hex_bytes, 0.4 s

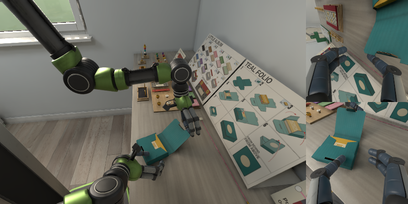R -17 502 280, 64 57 52, 68 -11 -72, 54, tips 0 -36 146, 12 35 146, -12 35 146. L 135 452 370, 24 68 -70, -9 73 68, 48, tips 0 33 146, 12 -32 147, -12 -32 147. Base. Camera 1346, -2 63 77, 100 3 0

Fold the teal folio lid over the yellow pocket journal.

80080080080080080090F8008008008008008008008008009716D3758800800800A048007FD7F3800800800800800800800800800
